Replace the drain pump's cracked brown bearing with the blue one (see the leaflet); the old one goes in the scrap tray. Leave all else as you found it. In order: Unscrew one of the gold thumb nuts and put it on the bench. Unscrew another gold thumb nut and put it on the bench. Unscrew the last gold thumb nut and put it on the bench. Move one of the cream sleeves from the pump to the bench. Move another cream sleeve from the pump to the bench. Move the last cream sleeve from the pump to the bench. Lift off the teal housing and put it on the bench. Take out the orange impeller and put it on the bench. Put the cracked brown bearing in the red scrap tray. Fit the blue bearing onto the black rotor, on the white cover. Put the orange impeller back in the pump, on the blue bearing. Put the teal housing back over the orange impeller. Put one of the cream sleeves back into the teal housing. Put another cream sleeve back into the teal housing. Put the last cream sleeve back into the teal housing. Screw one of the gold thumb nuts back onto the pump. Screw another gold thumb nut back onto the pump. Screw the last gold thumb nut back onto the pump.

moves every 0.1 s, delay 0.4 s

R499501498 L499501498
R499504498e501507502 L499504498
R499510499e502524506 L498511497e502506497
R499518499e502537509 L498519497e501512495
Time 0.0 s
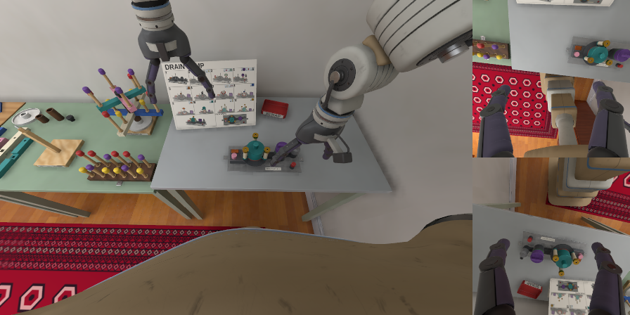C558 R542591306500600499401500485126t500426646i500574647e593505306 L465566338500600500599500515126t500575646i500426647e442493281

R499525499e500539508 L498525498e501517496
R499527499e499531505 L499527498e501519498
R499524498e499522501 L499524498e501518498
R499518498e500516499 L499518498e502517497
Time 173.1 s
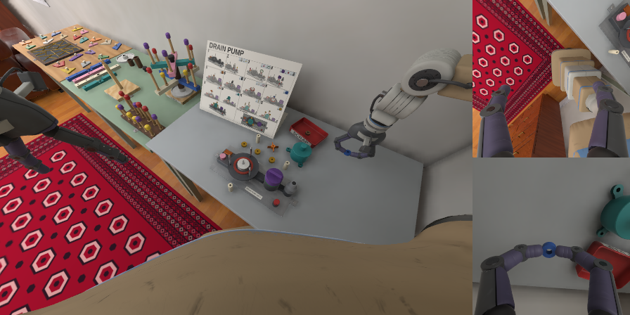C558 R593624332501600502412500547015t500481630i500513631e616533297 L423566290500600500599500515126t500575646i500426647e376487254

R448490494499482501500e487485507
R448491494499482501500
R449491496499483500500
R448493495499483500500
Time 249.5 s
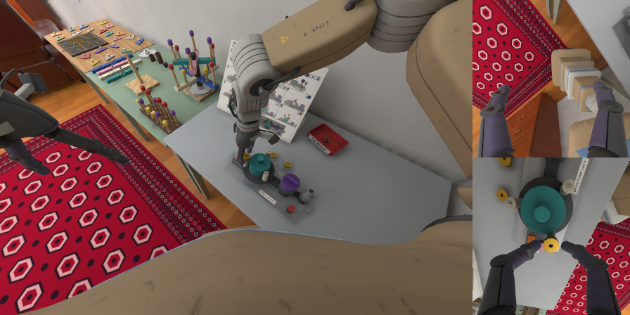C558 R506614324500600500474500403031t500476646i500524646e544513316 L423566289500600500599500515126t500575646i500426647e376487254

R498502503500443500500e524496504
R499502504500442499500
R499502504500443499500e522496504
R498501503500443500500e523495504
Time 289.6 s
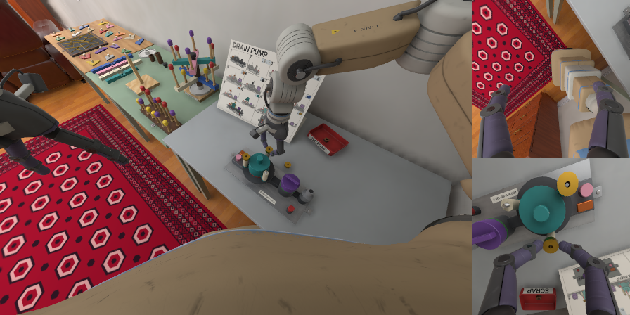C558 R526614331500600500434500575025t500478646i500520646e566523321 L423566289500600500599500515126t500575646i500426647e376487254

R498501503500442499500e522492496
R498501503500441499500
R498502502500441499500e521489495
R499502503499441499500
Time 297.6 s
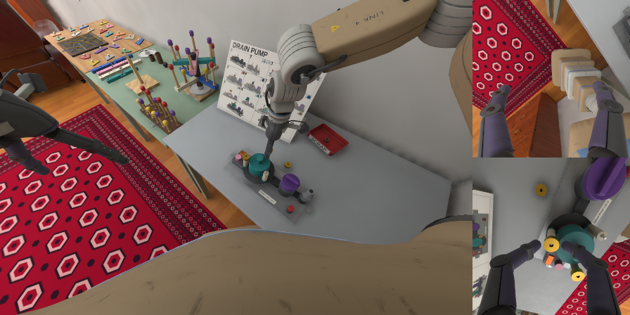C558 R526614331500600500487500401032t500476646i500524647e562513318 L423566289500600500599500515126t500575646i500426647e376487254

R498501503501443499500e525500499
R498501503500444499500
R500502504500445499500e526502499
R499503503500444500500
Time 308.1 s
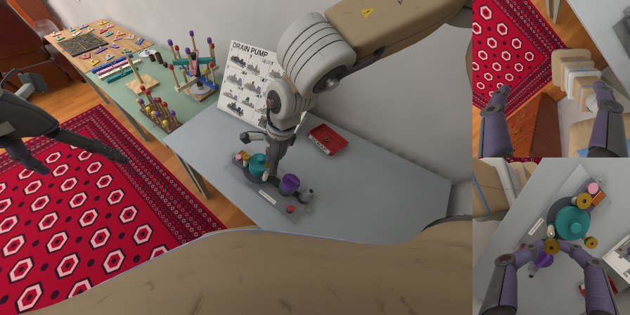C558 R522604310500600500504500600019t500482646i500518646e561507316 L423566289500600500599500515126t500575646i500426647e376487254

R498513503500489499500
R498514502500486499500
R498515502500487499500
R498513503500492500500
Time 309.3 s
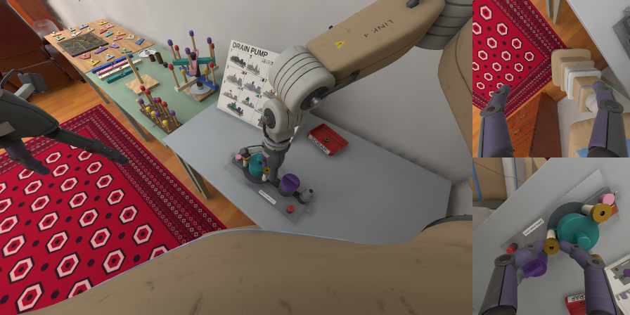C558 R522614310500600500483500598020t500482646i500519646e559514319 L423566289500600500599500515126t500575646i500426647e376487254

R499503503500508499500t500514494i500478491
R499503503500519500500t500516493i500477490
R499502503500536500500
R499502504500551499500t500515494e523502500
R499503504500558499500e523502500
R500502503500559500500e526503500
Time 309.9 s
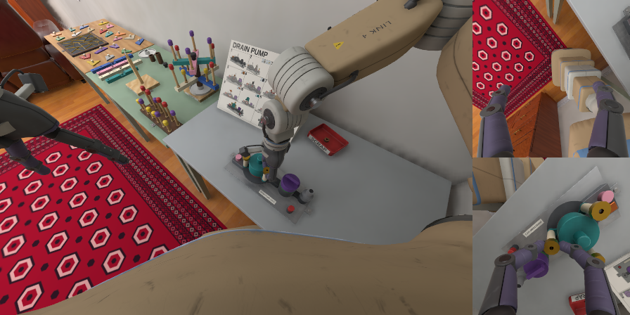C558 R522614310500600500496500600019t500483645i500518646e560515319 L423566289500600500599500515126t500575646i500426647e376487254

R500502503500558500500
R500503503500558500500
R500502502500559500500
R500502502500558500500
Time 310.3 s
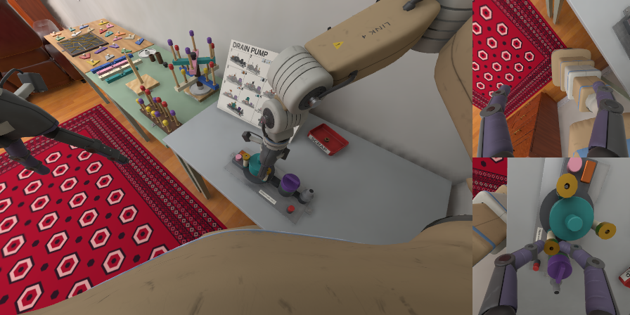C558 R522614310500600500569500573019t500483645i500518646e560516319 L423566289500600500599500515126t500575646i500426647e376487254

R499503502499558499500e524503500
R499503502499559499500
R499502502500558500500
R499502501500558500500
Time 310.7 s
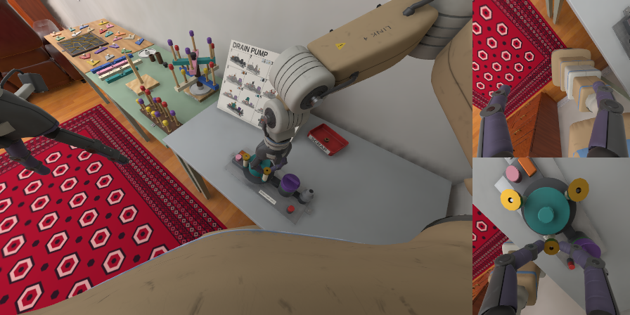C558 R522614310500600500600500496019t500482645i500518646e561518320 L423566289500600500599500515126t500575646i500426647e376487254

R499503501500558500500
R498503501500559500500e524503499
R498502501500558500500
R498502502500558500500
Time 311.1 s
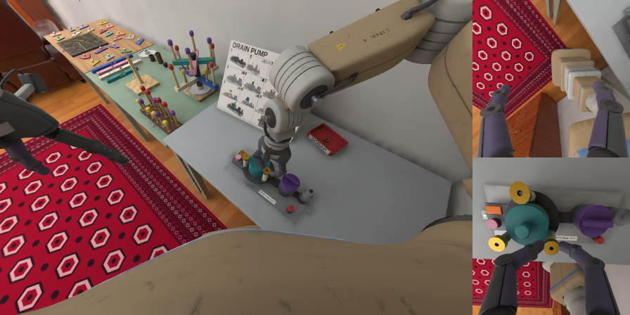C558 R522614310500600500561500421019t500482645i500518646e562520320 L423566289500600500599500515126t500575646i500426647e376487254

R497502502499559500500e520496497
R497502502499559500500
R497502502500558500500e524501499
R497502503500557500500
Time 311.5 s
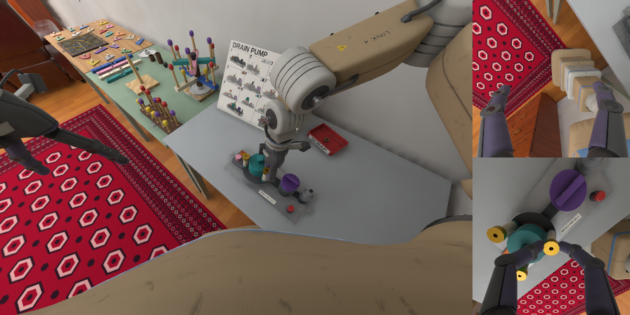C558 R523614310500600500479500402018t500483645i500518646e563522321 L423566289500600500599500515126t500575646i500426647e376487254

R497502503500558500500e524503499
R497502503500559500500
R497502503500559500500e524500499
R498503504500558500500e520494497
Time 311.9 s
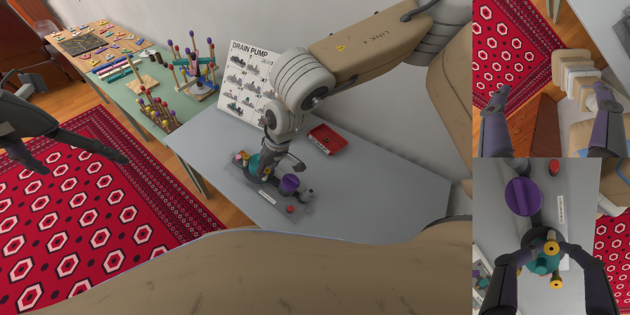C558 R522614310500600500412500453018t500483645i500518646e562521321 L423566289500600500599500515126t500575646i500426647e376487254

R498503504500559500500e522495498
R498502504500555500500
R499502504500535500500
hold
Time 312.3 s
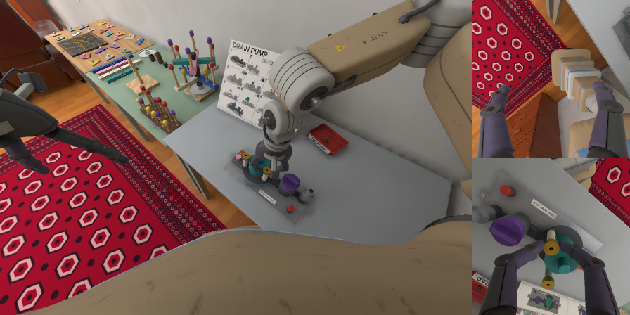C558 R522614309500600500407500537018t500483645i500518646e561520320 L423566290500600500599500515126t500575646i500426647e376487254

R499502503500502500500
hold
hold
R499503503500498499500t500512495i500483494
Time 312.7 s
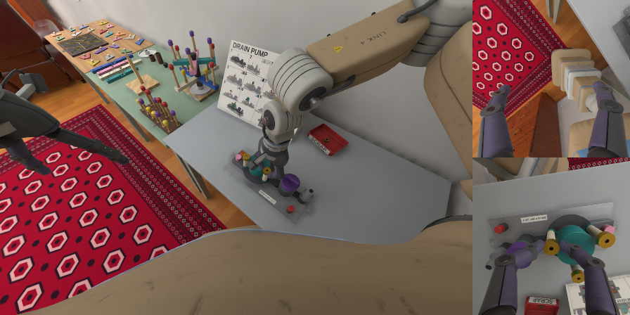C558 R522614310500600500438500579018t500483645i500518646e561521320 L423566290500600500599500515126t500575646i500426647e376487254

R500502503500493499500t500504499i500494499
R500501504500474499500t500499500i500501500
R501500505500455499500t500497500i500503500
R500500505500446499500t500496500i500503500e523493497
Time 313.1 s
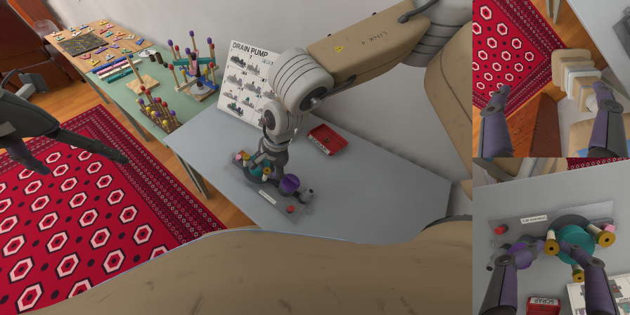C558 R522614310500600500438500578019t500483645i500518646e561521321 L423566289500600500599500515126t500575646i500426647e376487254

R499501504500445500500e524494497
R498501502500446500500e523494497
R498501502500445499500t500498500i500501500
R498501502500445499500i500501500
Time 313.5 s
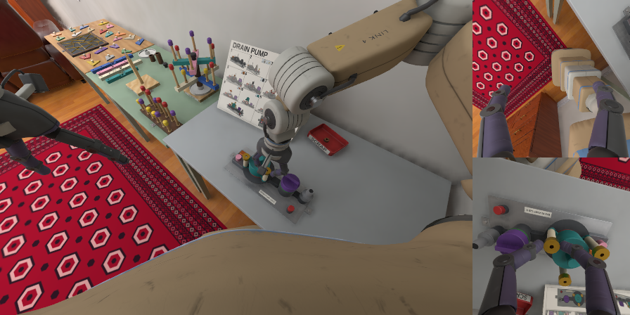C558 R522614310500600500406500533025t500479646i500521646e561519320 L423566289500600500599500515126t500575646i500426647e376487254

R498501503500445500500i500501500
R499502503500445500500i500501500
R499502503500445499500i500501500e520493497
R498501503500445499500t500499500
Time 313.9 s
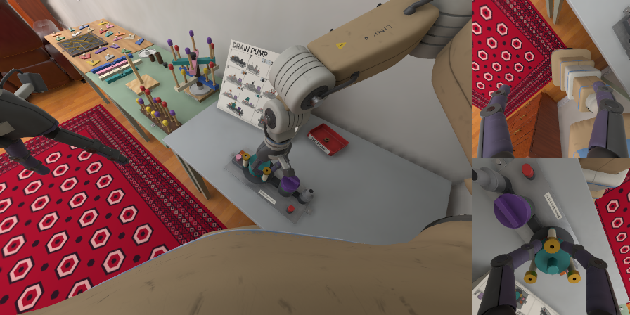C558 R522613310500600500411500454029t500477646i500522646e561517319 L423566289500600500599500515126t500575646i500426647e376487254

R498501502500444499500
R498501502500444499500
R498501503500445500500
R498502503500445500500e523495498
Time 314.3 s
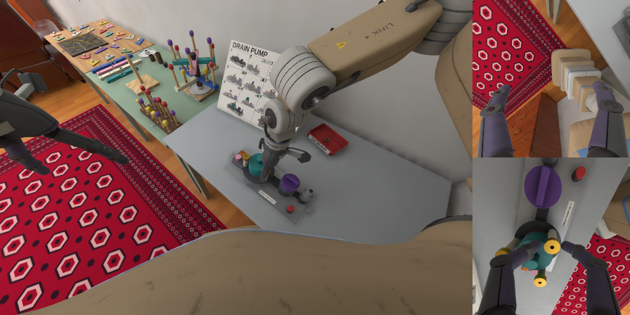C558 R522613310500600500473500404031t500476646i500523646e560515319 L423566289500600500599500515126t500575646i500426647e376487254

R499502503500444500500
R499501503500444499500
R499501503500446499500
R498501503500444500500e521493497
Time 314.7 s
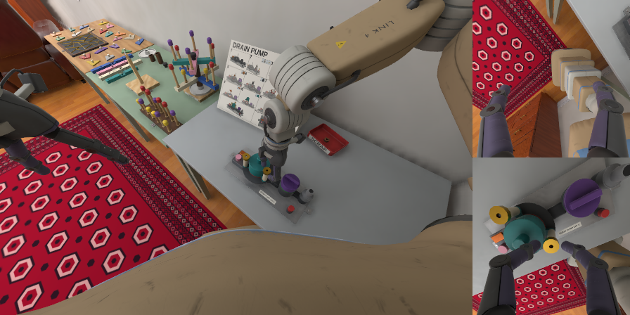C558 R522614310500600500552500415032t500475646i500524646e560514318 L423566289500600500599500515126t500575646i500426647e376487254

R498501503500445500500
R499502502500445500500
R499502502500444499500
R498501503500445499500e520495498
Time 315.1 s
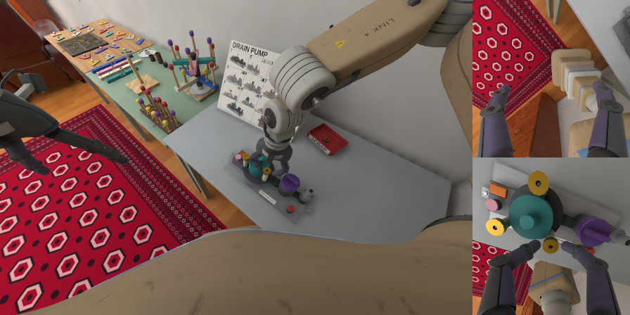C558 R522613310500600500598500481032t500475646i500524646e559512318 L423566289500600500599500515126t500575646i500426647e376487254

R498501503500446500500
R499501503500444500500e521493497
R499502503500445500500
R499503503500446499500
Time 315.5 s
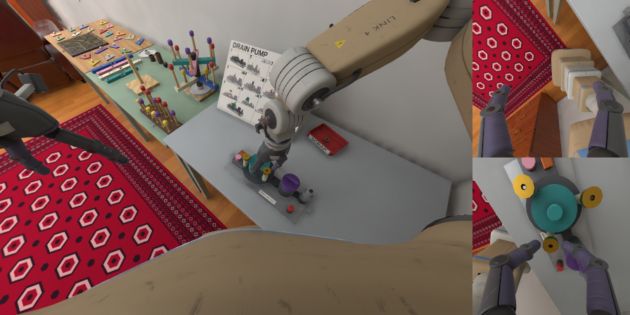C558 R522613310500600500581500558032t500475646i500524646e558511317 L423566289500600500599500515126t500575646i500426647e376487254

R498504503500449499500
R498503503500468500500
R499502503500488500500
hold
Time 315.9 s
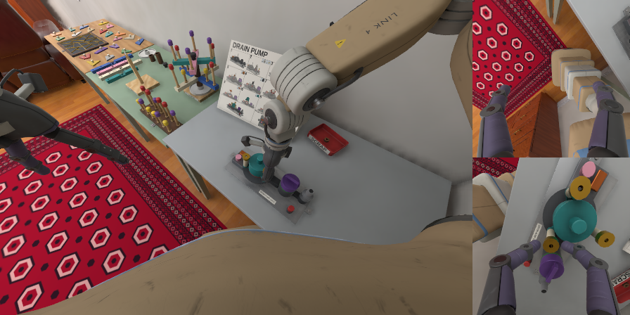C558 R522614310500600500512500599032t500475646i500524646e557509317 L423566289500600500599500515126t500575646i500426647e376487254

hold
R497500503t500504500i500495500
R497499502500502500500
R498499502500503499500t500504500
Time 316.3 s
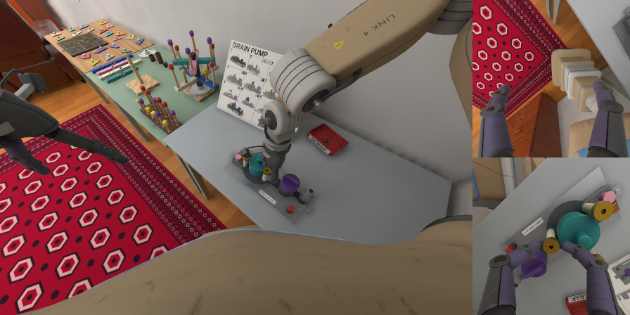C558 R522614310500600500483500599032t500475646i500524646e557509316 L423566289500600500599500515126t500575646i500426647e376487254

R498501503499504499500t500504500i500496500
R498502503499505500500t500502500i500496499
R498501503500510500500t500508497i500487495e523497499
R498501503501529500500t500513494i500479491
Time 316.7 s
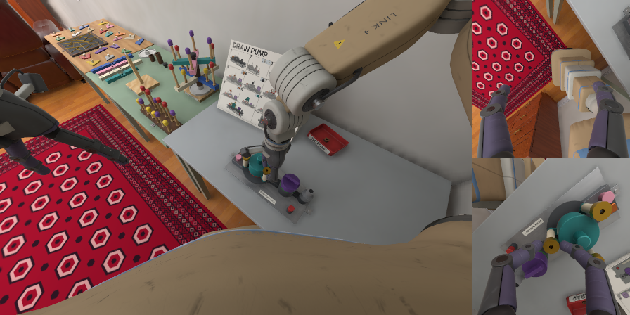C558 R522614310500600500486500599025t500479646i500520647e556509316 L423566289500600500599500515126t500575646i500426647e376487254

R499502502500548500500t500515494i500477490
R499501502500557500500t500515494i500477490e524502501
R499501502500557499500
R499501502500558499500
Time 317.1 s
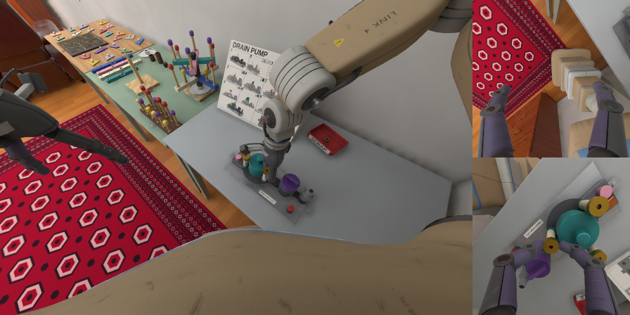C558 R522613310500600500508500600020t500481645i500518646e556509316 L423566289500600500599500515126t500575646i500426647e376487254

R499501502500559500500
R498501502500560500500
R498501502500559500500e525502501
R498501502500559500500
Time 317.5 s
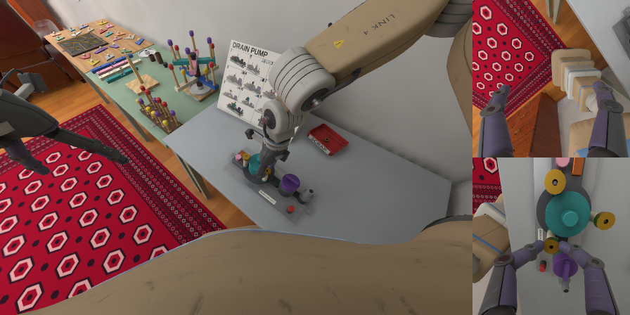C558 R522614310500600500580500560019t500482645i500518646e557511317 L423566289500600500599500515126t500575646i500426647e376487254

R498501502500558500500
R498501502500559500500e525503500
R498501503500558500500
R498501502500558500500
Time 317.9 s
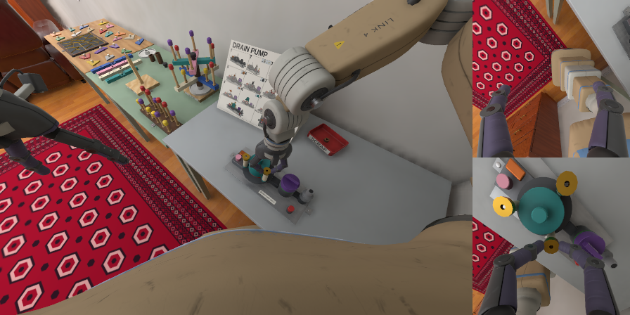C558 R522614310500600500597500477019t500482645i500517646e558513318 L423566289500600500599500515126t500575646i500426647e376487254

R498501503500558500500
R498501503499558500500e523502499
R498501503499559500500
R498501503500559499500
